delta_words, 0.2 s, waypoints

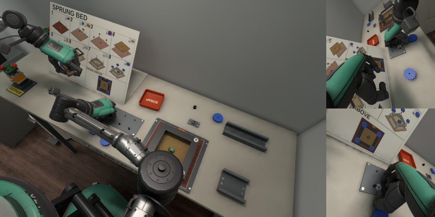R -207 604 359, 0 100 0, 66 0 75, 14, tips 17 27 107, 17 68 107, 6 43 74, -10 40 66, -21 39 60. L -335 494 479, 0 100 0, -98 0 20, 14, tips 17 -26 107, 17 -68 107, 7 -43 74, -10 -41 66, -22 -39 59. Base. Camera 603, 3 83 56, 100 -4 0

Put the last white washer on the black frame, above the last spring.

R left 3 up 8 near 1 cw 1 close 1t500500500i500500500m500500500r500500500l500500500 L right 0 tipaway 0 open 1t500500500i500500500m500500500r500501499l500500500 B500499500
